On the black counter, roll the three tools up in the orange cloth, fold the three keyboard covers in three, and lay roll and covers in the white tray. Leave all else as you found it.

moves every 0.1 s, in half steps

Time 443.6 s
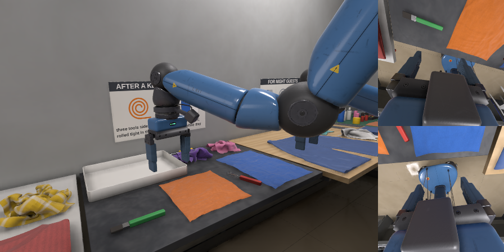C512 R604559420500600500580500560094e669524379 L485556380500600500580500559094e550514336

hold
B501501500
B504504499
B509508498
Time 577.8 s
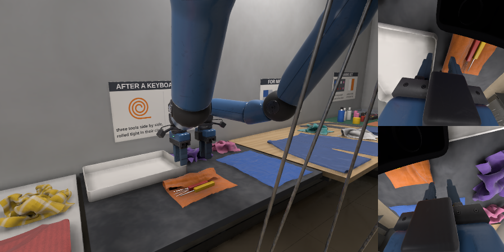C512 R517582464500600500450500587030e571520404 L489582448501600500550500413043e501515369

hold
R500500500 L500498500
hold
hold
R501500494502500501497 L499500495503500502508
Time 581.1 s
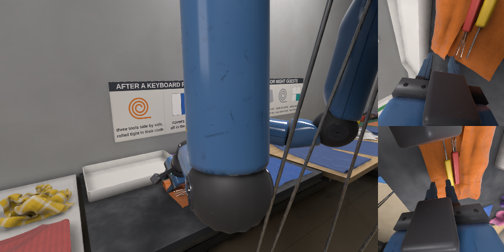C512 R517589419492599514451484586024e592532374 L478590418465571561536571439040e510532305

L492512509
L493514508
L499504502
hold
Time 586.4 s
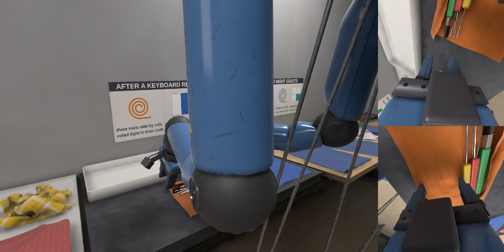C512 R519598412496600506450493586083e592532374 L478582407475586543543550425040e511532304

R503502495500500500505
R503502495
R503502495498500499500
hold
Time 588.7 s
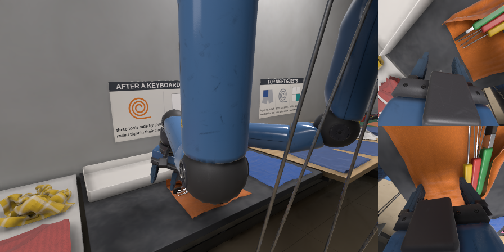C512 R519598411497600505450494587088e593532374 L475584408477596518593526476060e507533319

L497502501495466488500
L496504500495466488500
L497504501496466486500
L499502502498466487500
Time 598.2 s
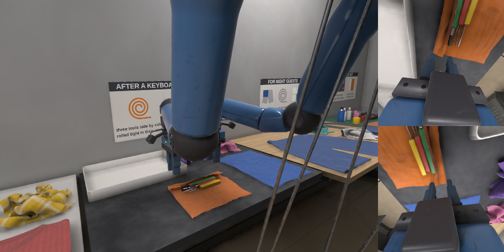C512 R524580447500600500450500587030e580528391 L484580424500600500550500413030e502527346

hold
R500500500
R500500500502500501494 L500500500500500500494
R497502501 L501502503
R492506502 L503506506
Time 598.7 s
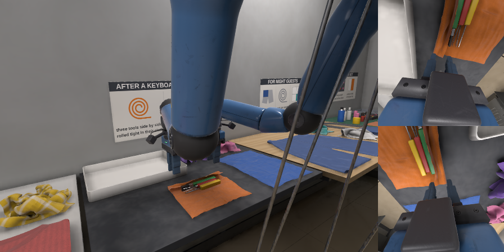C512 R524581448500600501450499587030e580528391 L484581425500600500550500413024e501527346

R484510504 L507510516500500500494
R478514506 L508514526
R473520507 L510518531500500500494
R470522508 L511522532
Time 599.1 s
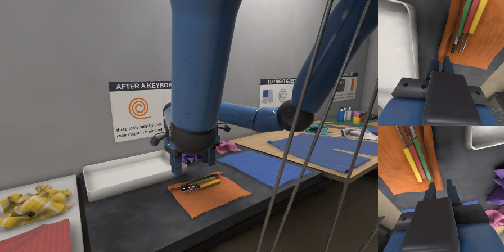C512 R518585449500600500450500587024e577526393 L486585430500600500550500413015e501525351

R473524507500500500500 L512526530500500500495
R478528506500500500494 L509528524
R486534504 L505532515502500501497
R492536502500500500494 L505536507
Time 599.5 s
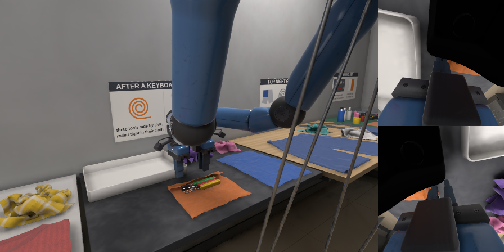C512 R514592450500600500450500587012e573524396 L488592435500600500550500413002e501523356

R497534498 L503536502500500500497
R499530497502500501496 L501530498
R501522498 L501522498
R501514498500500500497 L500514500
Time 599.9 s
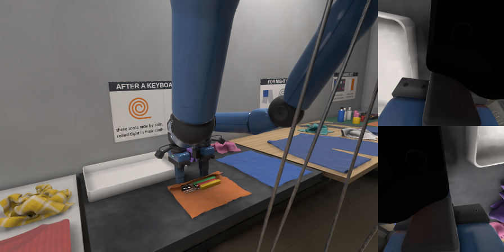C512 R514598450500600500450500587000e572523397 L489598435500600500550500413000e501522358

R500506500
L500500500
hold
hold
R502498497 L502498497
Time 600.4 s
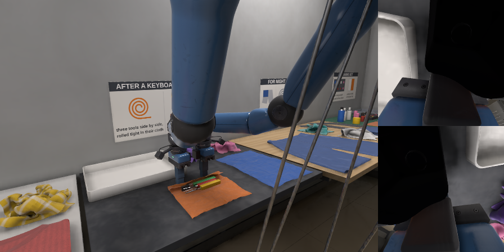C512 R514598450500600500450500587000e571523397 L489598435500600500550500413000e501522358

R505496491 L505496491
R507492488 L507492488
R508490486 L508490486
R509490484 L509490484
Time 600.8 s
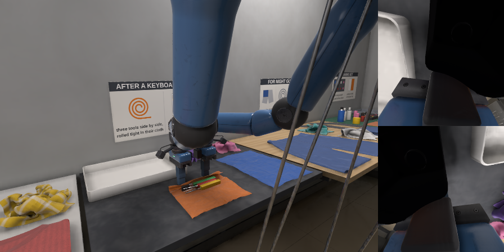C512 R515597447500600500450500587000e574525395 L490597432500600500550500413000e502523355

R508490486 L508490486
R508490486 L508490486
R508488486 L508488486
R508488486 L508490486
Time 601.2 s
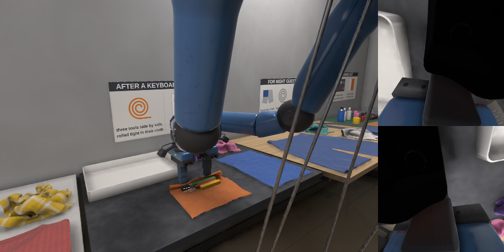C512 R517594444500600500450500587000e576526392 L492594429500600500550500413000e503525351

R509492484 L508492486
R509494484 L508492486
R509496484 L509496484
R509500484 L510498483
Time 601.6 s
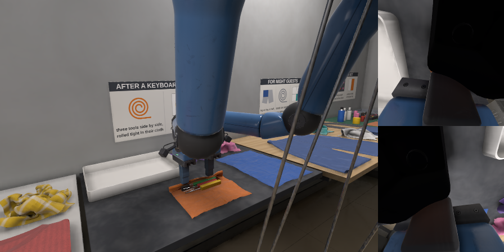C512 R519593441500600500450500587000e579528389 L494593426500600500550500413000e504527348

R509500484 L510500483
R510500483 L510500483
R510500483 L509500484
R510500483 L509500484
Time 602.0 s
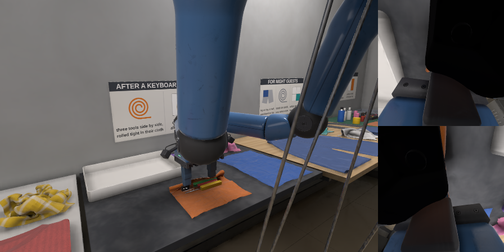C512 R521593437500600501450500587000e582529386 L496593422500600500550500413000e505528344

R510500483 L510500483
R509500484 L510500483
R509500484 L509500484
R508500486 L508500486
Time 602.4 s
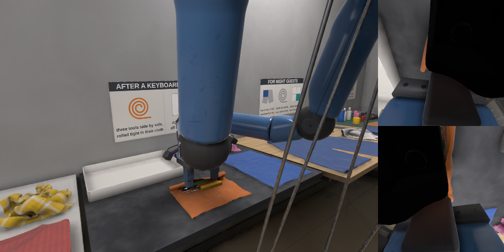C512 R523593434500600500450500587000e585530383 L498593419500600500550500413000e506529340

R506500490 L506500490
hold
hold
hold
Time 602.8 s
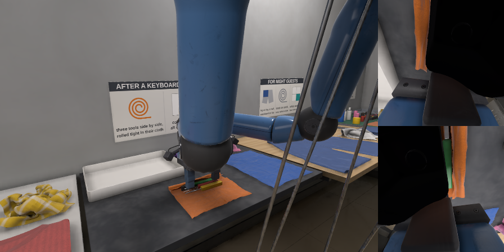C512 R524593433500600500450500587000e586531382 L498593418500600500550500413000e506530338

hold
hold
hold
R502494501500500500536 L498494499500500500536
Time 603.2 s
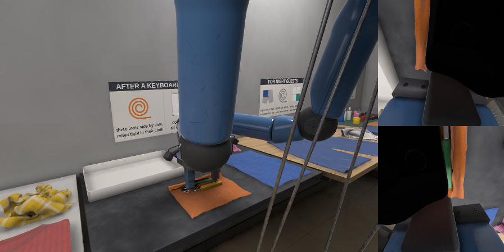C512 R524593433500600500450500587000e586531382 L498593418500600500550500413000e506530338

R503488502 L497488498
R506482506503500502500 L492482498503500502500
R508480507507500504500 L489480498507500504500
R511484509514500508500 L486484496514500508500
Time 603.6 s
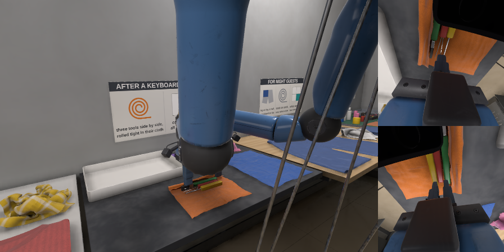C512 R525590434498600504450495586022e587531381 L496590418498600504550505413000e506530336

R512488512519500511500 L484488495521500512500
R512496512524500514500 L484496495524500514500
R510502510528500516500 L483502497528500516500
R510504510529500517500 L483504497529500517500
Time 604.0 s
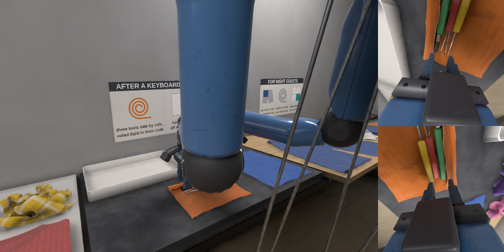C512 R528589437487596523452473583036e596533374 L493589417487596523548527416036e507532325

R511502513531500518500 L483502497529500517500
R512502512529500517500 L481502496529500517500
R512502512529500517500 L481502496529500517500
R512502512529500517500 L483502497531500518500
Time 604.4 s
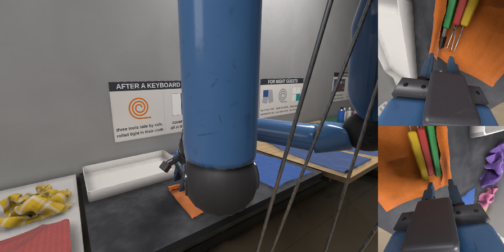C512 R530590440475586544457449575036e607533366 L489590416474586544543551425036e509533312

R511500509529500517500 L484500495529500517500
R511500509528500516500 L485500494526500515500
R509500508522500513500 L489500496522500513500
R506500506516500509500 L492500498516500509500
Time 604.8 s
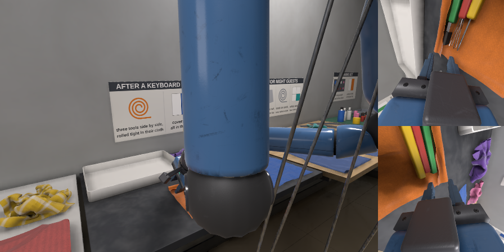C512 R532590441466573559463432563036e614531360 L486590415466573559536568436036e509532303

R503500502510500506500 L494500499510500506500
hold
hold
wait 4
L497498501
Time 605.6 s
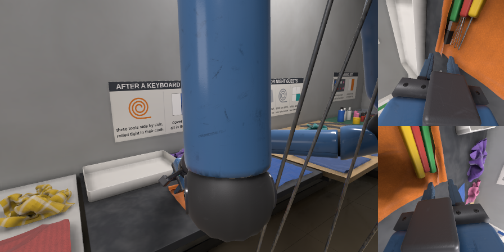C512 R533590442465571561465429561036e616531359 L485590415465571561535571439036e509532301

hold
L500500500
hold
R500500500500500500494 L500500500500500500494
R500502500 L500502500
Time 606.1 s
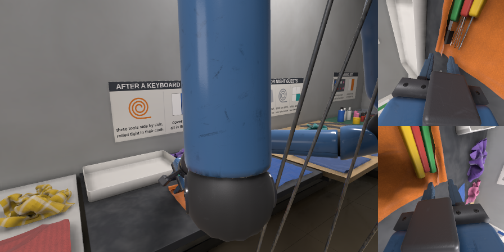C512 R533590442465571561465429561036e616531359 L485590415465571561535571439036e509532301

R501504503 L499504502
R501508503 L499508502
R500512500500500500494 L498512503
R500514500500500500494 L498514503500500500494
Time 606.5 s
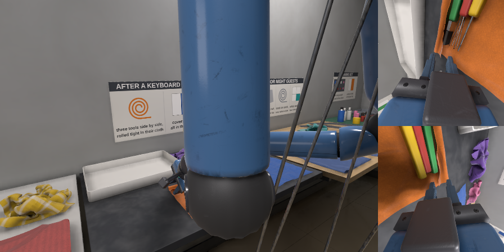C512 R533592442465571561465429561024e615531359 L485592416465571561535571439024e509532302

R501516503 L497514505
R499514506 L496512507
R496510507 L494510510
R494506510 L493506512
